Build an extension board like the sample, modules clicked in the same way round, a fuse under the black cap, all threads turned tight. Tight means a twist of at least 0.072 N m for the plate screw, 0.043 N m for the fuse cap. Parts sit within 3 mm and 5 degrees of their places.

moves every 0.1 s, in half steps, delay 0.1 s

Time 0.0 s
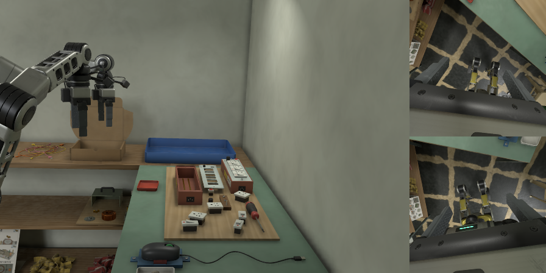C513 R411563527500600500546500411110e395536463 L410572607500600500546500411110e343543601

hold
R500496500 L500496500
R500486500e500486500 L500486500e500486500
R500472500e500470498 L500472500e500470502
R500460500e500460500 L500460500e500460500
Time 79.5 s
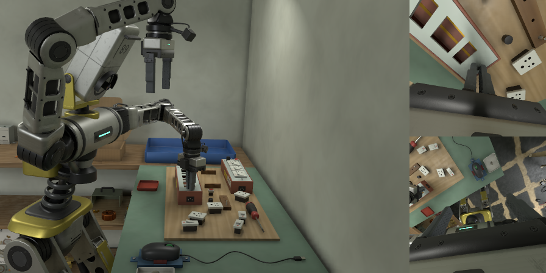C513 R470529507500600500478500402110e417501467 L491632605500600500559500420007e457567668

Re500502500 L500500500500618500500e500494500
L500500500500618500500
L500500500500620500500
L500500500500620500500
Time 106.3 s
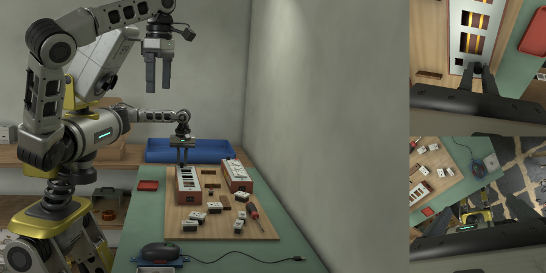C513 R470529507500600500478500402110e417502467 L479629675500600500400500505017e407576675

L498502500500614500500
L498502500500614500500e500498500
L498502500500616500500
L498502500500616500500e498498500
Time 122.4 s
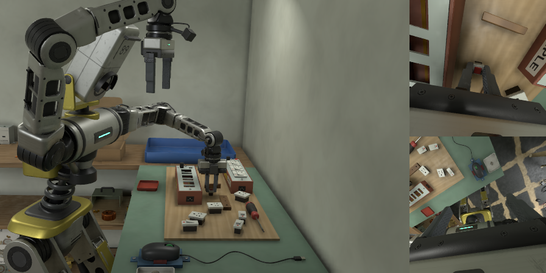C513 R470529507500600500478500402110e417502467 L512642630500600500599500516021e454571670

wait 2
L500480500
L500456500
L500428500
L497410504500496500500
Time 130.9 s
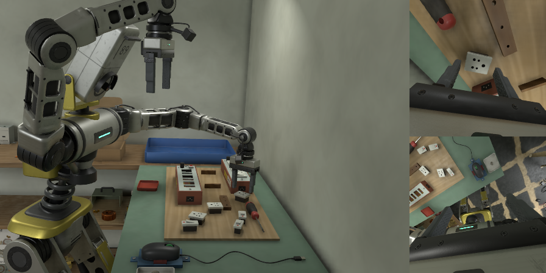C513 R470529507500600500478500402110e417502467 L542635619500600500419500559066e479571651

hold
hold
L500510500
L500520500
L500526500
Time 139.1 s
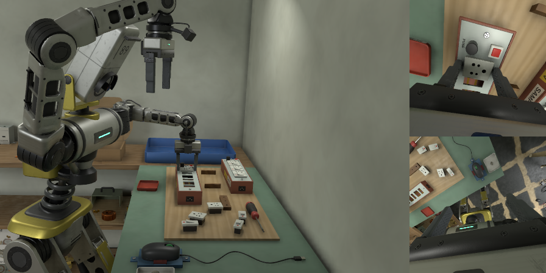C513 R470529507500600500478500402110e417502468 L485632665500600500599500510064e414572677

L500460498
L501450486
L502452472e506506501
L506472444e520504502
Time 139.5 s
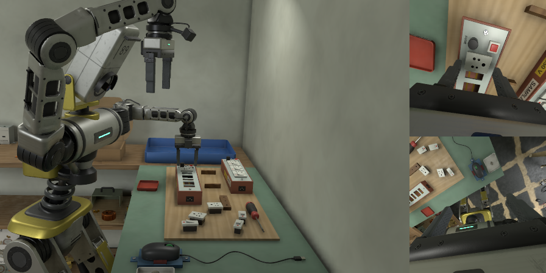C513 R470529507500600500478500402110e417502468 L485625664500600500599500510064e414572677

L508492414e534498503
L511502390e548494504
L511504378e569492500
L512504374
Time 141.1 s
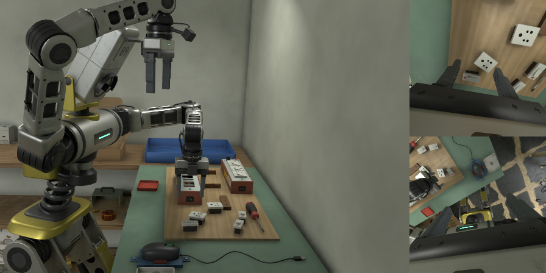C513 R470529507500600500478500402110e417503468 L493624563500600501599500510067e489564635

L507540436
L505546466
L502542488
L500526500
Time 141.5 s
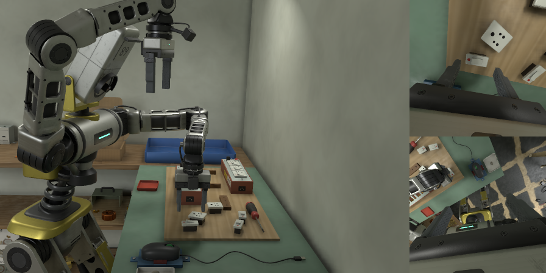C513 R470529507500600500478500402110e417502468 L494630548500600500600500509067e494568620

hold
hold
hold
L500512500500494500500
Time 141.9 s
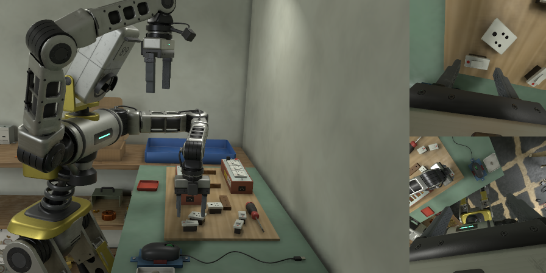C513 R470529507500600500478500402110e417502468 L494634548500600500600500509067e494569620

L498526500500490500500
L498534500
L498532500500498500500
L500520500
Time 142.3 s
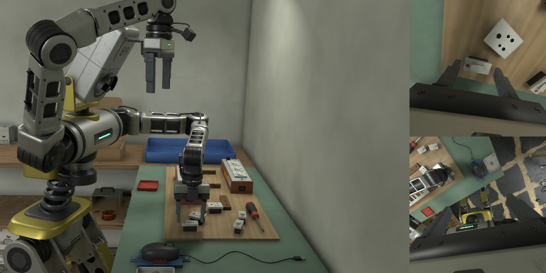C513 R470529507500600500478500402110e417502468 L494639548500600500599500514067e494572620

hold
hold
L500498500500500500460
L500500500500500500460
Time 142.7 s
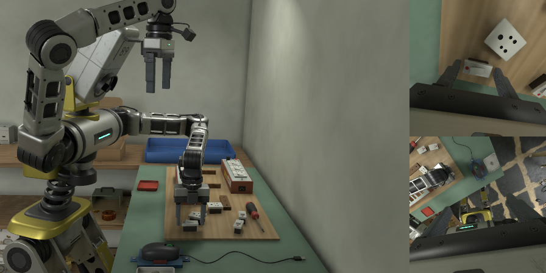C513 R470529507500600500478500402110e417502468 L494641548500600500599500514067e494573619

L500500500500500500460
L500500500500500500490
L500500500500500500490
L500500500500500500490
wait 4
L500478500
L500452500
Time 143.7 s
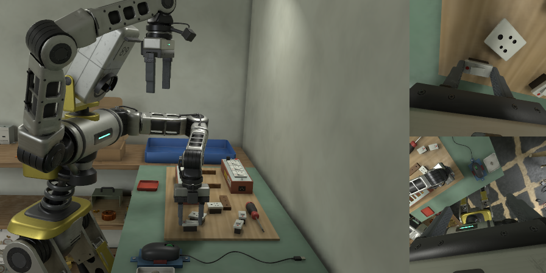C513 R470529507500600500478500402110e417502468 L494640548500600500599500514053e494573619

L499424504
L499412514
L495428544e485458544
L492456576
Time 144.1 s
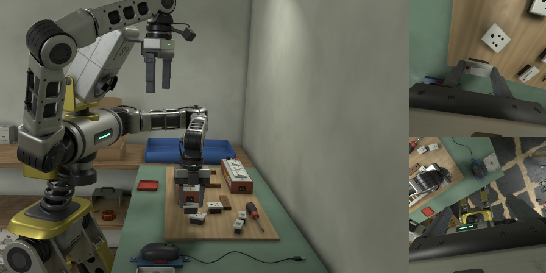C513 R470529507500600500478500402110e417502468 L493624551500600500599500514053e494566622

L492480607
L490496625500502500500
L489500632
L488500634
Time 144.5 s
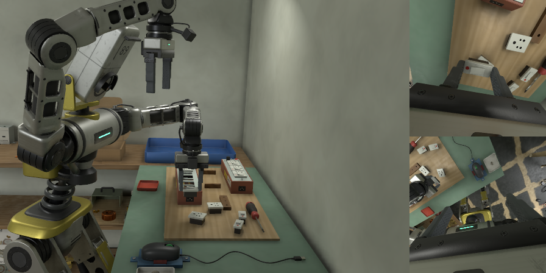C513 R470529507500600500478500402110e417502468 L492620575501600499599500513053e484563643

L488502634
L488502634502502500500
L490500635
L490500635
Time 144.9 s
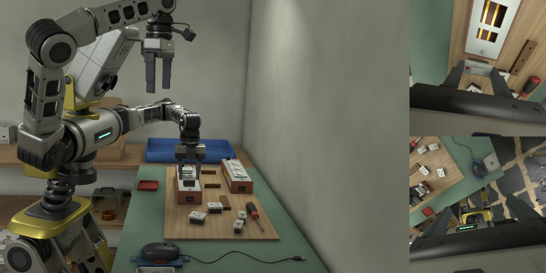C513 R470529507500600500478500402110e417502468 L489620604501600499599500512053e460567667

L490502637
L488500636502502500500
Re500500498 L488500634e399516514
L489502629e415516505
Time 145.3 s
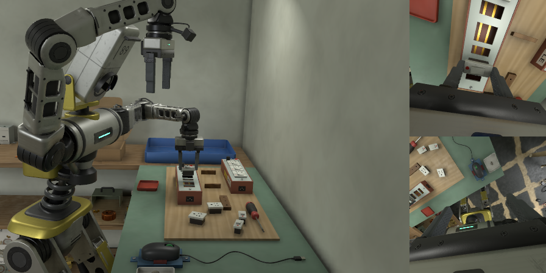C513 R470529507500600500478500402110e417502468 L487620634500600500599500512053e432569676

L492506607e439514499
L496510579
L499522545
L498534518
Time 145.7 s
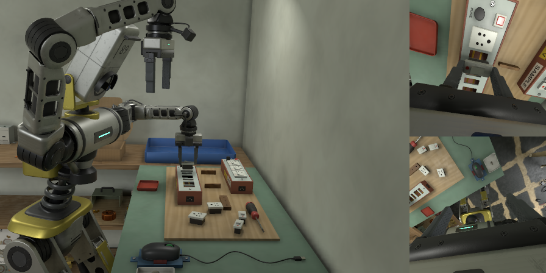C513 R470529507500600500478500402110e417502467 L486622655500600500599500512053e418572677

L499524504500502500500
hold
L500500498500500500500
hold
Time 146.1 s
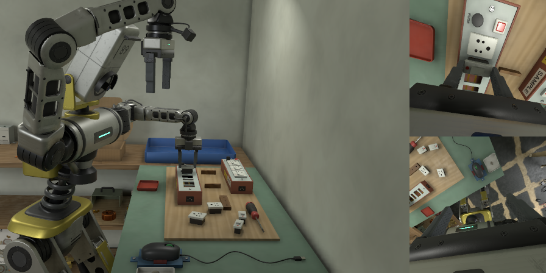C513 R470529507500600500478500402110e417502467 L486626656500600500599500511053e417572677

hold
L500502500
L500504498
L500506498
L500506500
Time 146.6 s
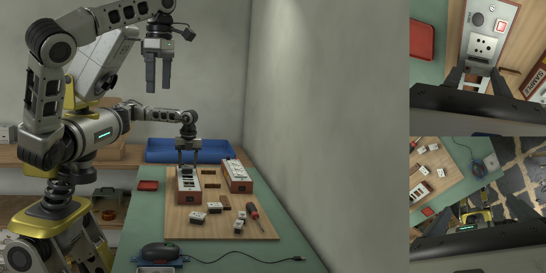C513 R470529507500600500478500402110e417502467 L486626656500600500599500511053e417572677

L500506500
L500506500
hold
hold
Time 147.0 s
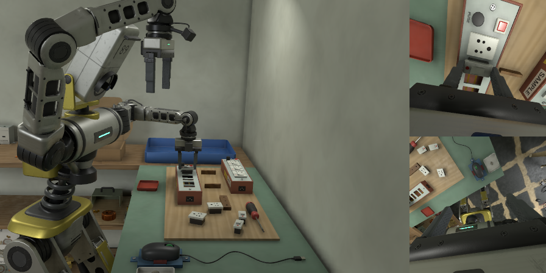C513 R470529507500600500478500402110e417502467 L486628656500600500599500511053e417572677

hold
L500510498
L500522498
L500528498
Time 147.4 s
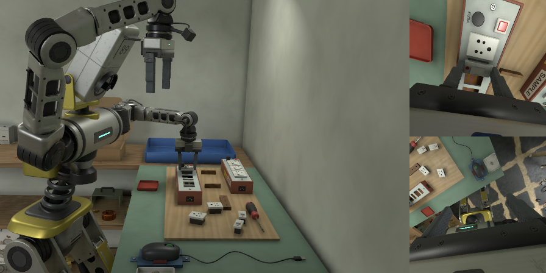C513 R470529507500600500478500402110e417502467 L486628656500600501599500511053e417572677

L500536498
L500536498
L500542498
L500536498
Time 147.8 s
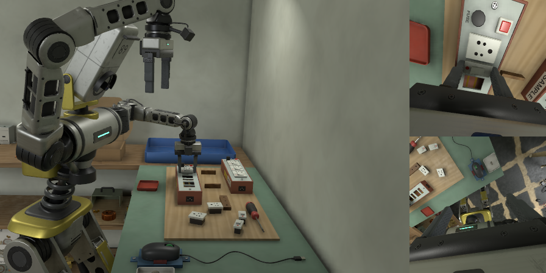C513 R470529506500600500478500402110e417501467 L486632656501600501599499511053e417571677

L500538498
hold
L500536498
L500526498
L500514498
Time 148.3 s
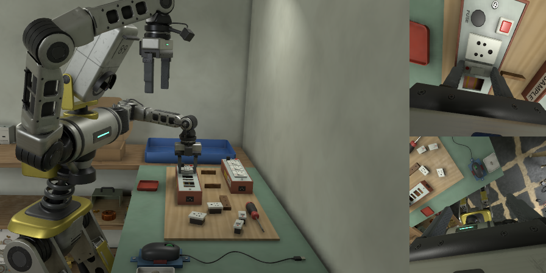C513 R469529506500600500478500402110e417502467 L486632656501600501599499511053e417571677

L500504498e498506500
L500494498
hold
L500494498
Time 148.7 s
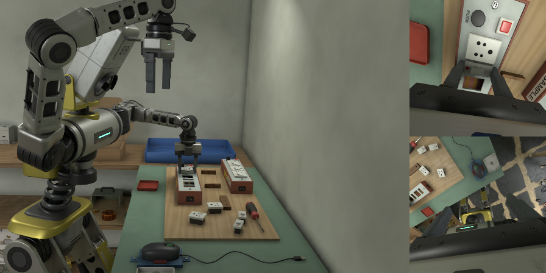C513 R470529507500600500478500402110e417502467 L486632656500600501599500511053e417572677

hold
L500496500
hold
L500502500
L500506500498500500511
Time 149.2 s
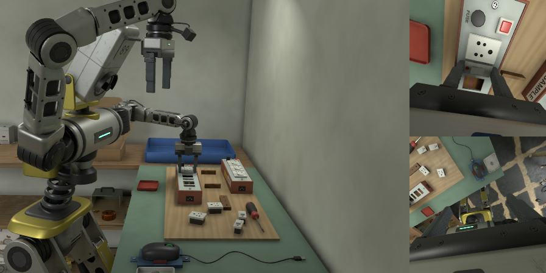C513 R470529507500600500478500402110e417502467 L486631655500600501599500511053e417572677

hold
hold
hold
hold
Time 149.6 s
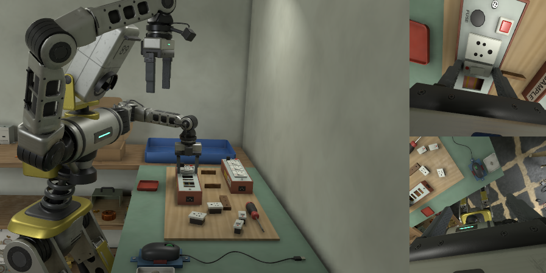C513 R470529507500600500478500402110e417502467 L486632655500600500599500511064e417572677

hold
hold
hold
L500480500
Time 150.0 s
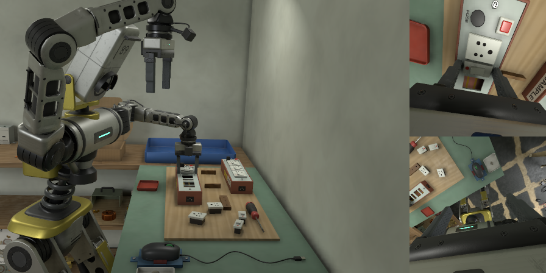C513 R470529507500600500478500402110e417502467 L486632655500600500599500511064e417572677

L500460498
L504450489
L512452474500498500500
L526472444
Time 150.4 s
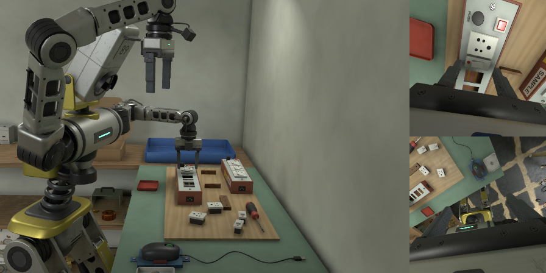C513 R470529507500600500478500402110e417502467 L486625655500600500599500511064e417571677

L538494418502498500500
L546504397
L551506386500498500503
L551506382498496500500
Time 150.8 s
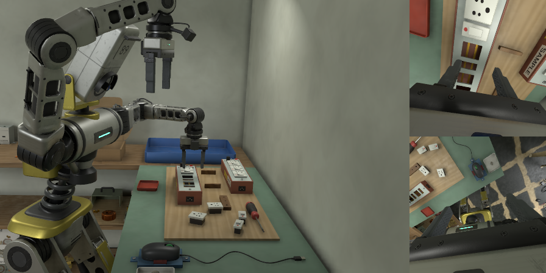C513 R470529507500600500478500402110e417502467 L493622638500600501599500512064e433569676

L553504382498496500500
L553504382500496500500e618486445
L553506382e614482434
L550506390498498500500
